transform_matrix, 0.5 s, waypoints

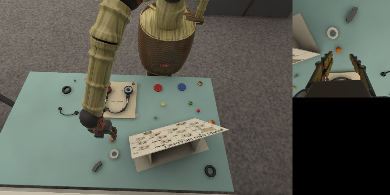R 658 -316 85, -2 0 -100, 0 -100 0, 61. Base. Camera 851 -122 887, -47 1 -88, -3 100 2
matrix: 1.000 -0.001 -0.018 0.658 -0.001 -1.000 0.002 -0.316 -0.018 -0.002 -1.000 0.085; gripper: 0.061
base: 0.000 0.000 0.000

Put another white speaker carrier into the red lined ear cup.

matrix: 1.000 -0.001 -0.009 0.745 -0.001 -1.000 -0.002 -0.279 -0.009 0.002 -1.000 0.062
